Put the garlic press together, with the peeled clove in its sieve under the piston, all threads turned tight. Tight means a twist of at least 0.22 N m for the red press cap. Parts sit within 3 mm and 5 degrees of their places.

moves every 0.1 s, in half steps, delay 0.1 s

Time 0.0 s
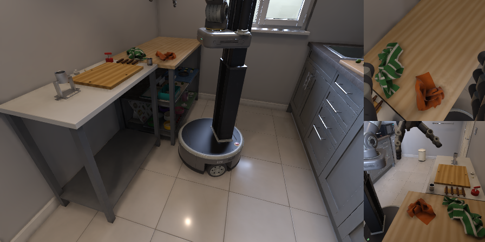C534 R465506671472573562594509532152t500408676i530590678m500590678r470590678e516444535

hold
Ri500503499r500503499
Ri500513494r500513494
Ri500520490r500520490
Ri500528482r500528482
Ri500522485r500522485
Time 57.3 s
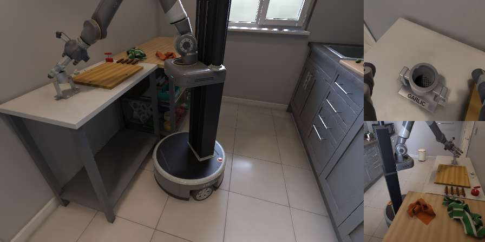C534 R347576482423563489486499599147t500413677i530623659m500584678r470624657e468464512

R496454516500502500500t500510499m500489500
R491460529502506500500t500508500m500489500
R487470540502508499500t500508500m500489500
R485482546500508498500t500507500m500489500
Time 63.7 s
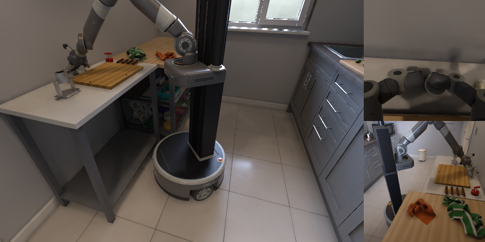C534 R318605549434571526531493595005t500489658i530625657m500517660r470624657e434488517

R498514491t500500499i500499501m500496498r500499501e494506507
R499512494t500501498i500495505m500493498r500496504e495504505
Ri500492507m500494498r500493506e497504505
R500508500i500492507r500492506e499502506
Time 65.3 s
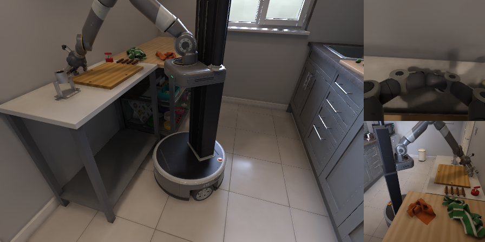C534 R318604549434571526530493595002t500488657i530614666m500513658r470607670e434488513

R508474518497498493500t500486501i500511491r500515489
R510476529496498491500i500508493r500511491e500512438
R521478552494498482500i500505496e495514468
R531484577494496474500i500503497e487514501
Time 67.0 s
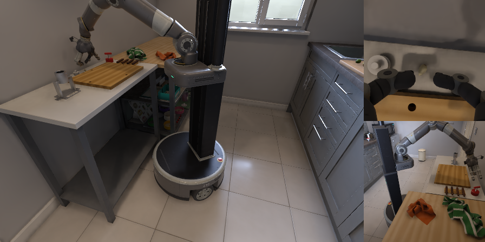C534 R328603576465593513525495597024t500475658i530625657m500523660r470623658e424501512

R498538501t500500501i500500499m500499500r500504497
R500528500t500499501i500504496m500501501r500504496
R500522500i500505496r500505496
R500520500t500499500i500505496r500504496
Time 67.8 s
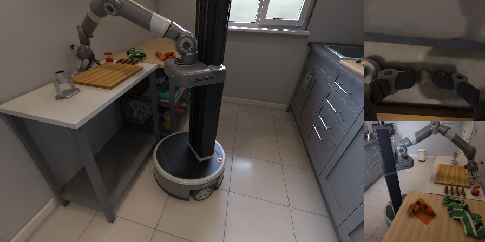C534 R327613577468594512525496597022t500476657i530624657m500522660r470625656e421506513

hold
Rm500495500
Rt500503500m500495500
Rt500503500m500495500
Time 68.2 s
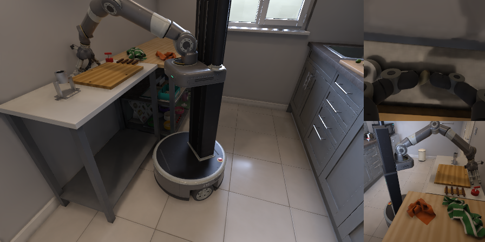C534 R327613576468594512525496597013t500480658i530625657m500517660r470625656e421506513

Rt500503500m500495500
Rt500503500m500495500
Rt500499500i500499501m500498499r500499501
Rt500501499i500496504m500496497r500494506
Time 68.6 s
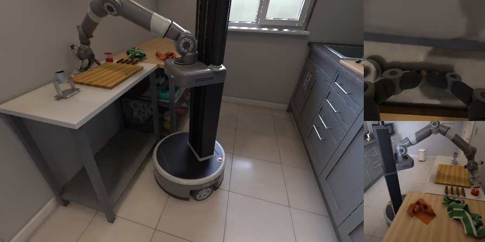C534 R327613576468594512525496597008t500482658i530625657m500513661r470625656e421506513

Ri500493506r500493506
R502492500t500503499i500492506m500495498r500493506
R500472498i500494505m500496498r500493506
R502454482498496500500r500492506
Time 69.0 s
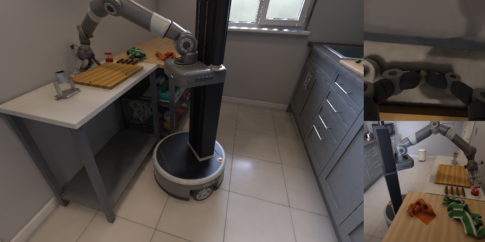C534 R328611577468594513525496597008t500482658i530615665m500513660r470620661e422505513

R508444459498492500500t500502499m500497498r500493505
R512442437500490500500i500502498
R514444421500488500500r500496503
R516448413500484500500r500497502
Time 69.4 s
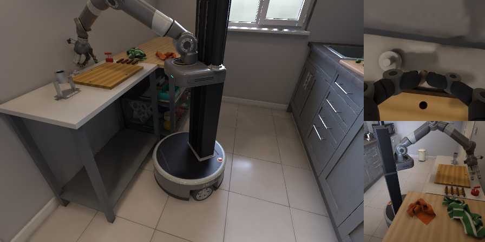C534 R329599566467594510519496598008t500482658i530614666m500513660r470613666e429495506

R518452412498484500500
R519456410498484500500
R518460406499484498500m500496498r500499500
R516462405499484498500i500504497r500498501
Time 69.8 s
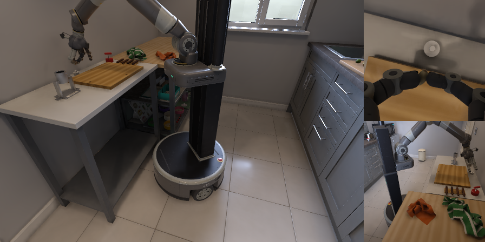C534 R333589546465594505507497600008t500482658i530611668m500513660r470610668e440485498

R516462405498482500500r500497502e541474464
R518464406498482500500e543476467
R518466404500484498500r500499501e541478475
R518470404500484498500i500504497r500501499e540480478
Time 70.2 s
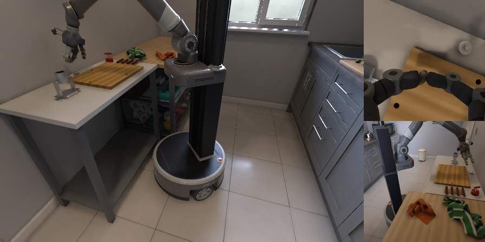C534 R337580524465594500494497600008t500482658i530611668m500513660r470607670e449479491

R516472403498482500500i500505496r500502498e538482478
R519474402498482500500e534484479
R519478402499482498500
R518484404498484500500
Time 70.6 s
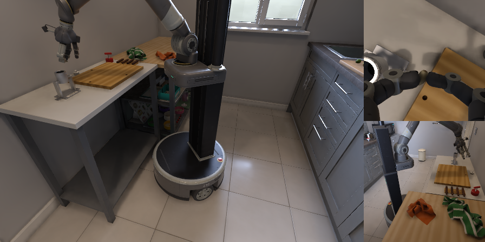C534 R342574502465594495480498598008t500482658i530612667m500513660r470609668e457476487

R515492409498484500500
R512506429498488500500
R508522459500492500500
R503532480
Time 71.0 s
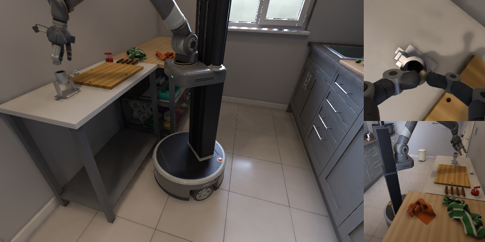C534 R345574484466594491470498596008t500482658i530612667m500513660r470609668e461475483

R501534494
R500526500
R500512502
R500502500
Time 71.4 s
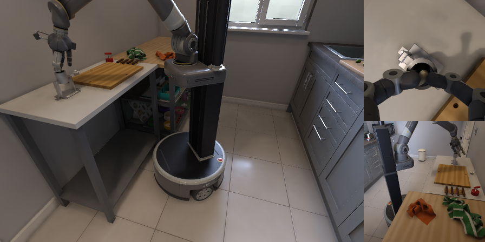C534 R345580483467594491469498595008t500482658i530612667m500513660r470609668e459477482

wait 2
Rt500501500i500502498m500498499r500501500
Rt500501500i500501500m500499500r500499500
Rt500498500m500502500r500499500
Rt500497500i500502499m500503500
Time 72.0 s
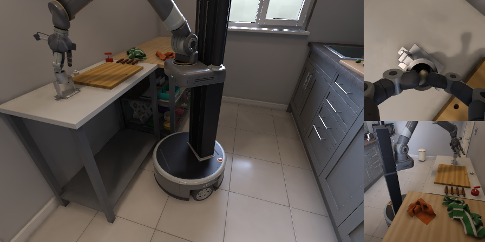C534 R345580482466594491469498595007t500482658i530611668m500513660r470609668e459477482

Rt500495500m500505500r500501500
Rt500491500i500506496m500511500r500507496
Rt500494500i500509493r500509494
Ri500508493r500510493
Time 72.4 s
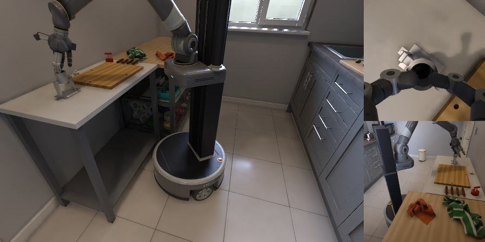C534 R345580482466594491469498595021t500476658i530616665m500520660r470612666e459477482

Rr500509493
Ri500505496r500507495
Ri500503497r500505496
Ri500506494
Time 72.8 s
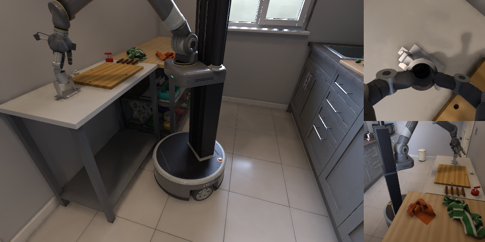C534 R345580482466594491469498595028t500474658i530619662m500525660r470623658e459477482

Ri500505496
Ri500508493
Ri500505496
R500498500i500504496
Ri500501499
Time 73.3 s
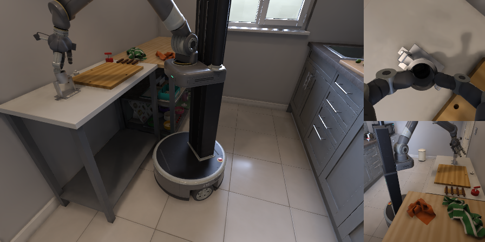C534 R345580482466594491469498595028t500473658i530624658m500525660r470624657e459477482

hold
R500498500499500504500
R500494500496500509500
R500492498494498515500
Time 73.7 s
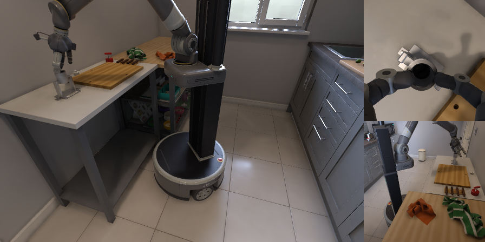C534 R345580482464593490469498595028t500473658i530625657m500525660r470624657e460475483

R499492498493498523500
R500496498493500523500
R500498498494502519500
R500500500495500511500
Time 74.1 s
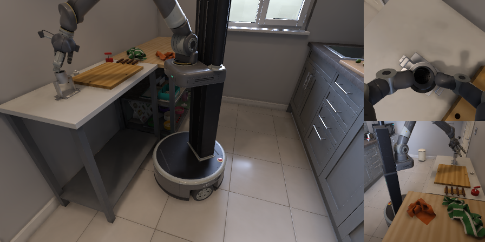C534 R344578482451586485469499595028t500473658i530625657m500525660r470624657e465470489

R500500500499500506500
R500500500500500502500
hold
hold
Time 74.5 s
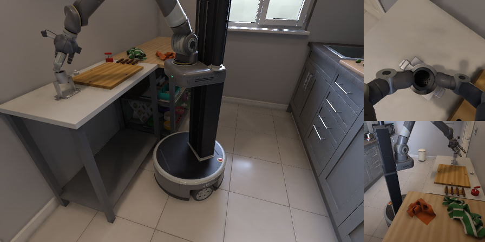C534 R344578482447583484469499595028t500473658i530625657m500525660r470624657e466470490

R500498500501508494500t500497500m500503500
R500496500503518488500
R501498496504528484500t500497500
R500500498503538480500
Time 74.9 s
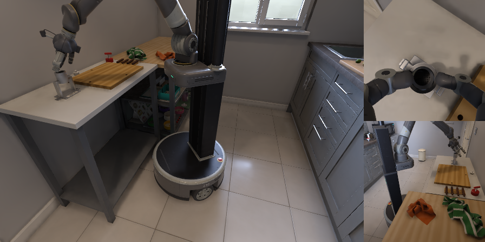C534 R344578482451587490478499598032t500471658i530625657m500527660r470624657e466473482

R500500498503542478500
R500500498502542476500
R500500498500544475500
R498502500496546474500
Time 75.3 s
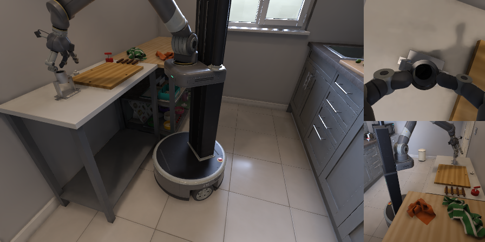C534 R345578482466594504510500599034t500471658i530625657m500528660r470624657e461483469

R498504500494546474500
R499506504492546473500
R500506502487544476500
R500506502487542478500
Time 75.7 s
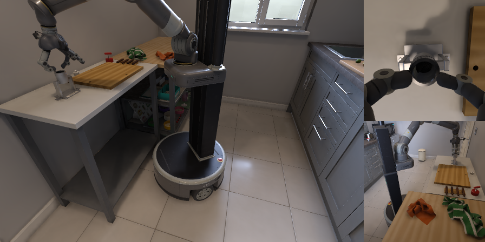C534 R345579482487599507545499589034t500470658i530625657m500528660r470624657e450493467

R499506504488536483500
R500508502491526488500
R501512502494514492500
R500514500
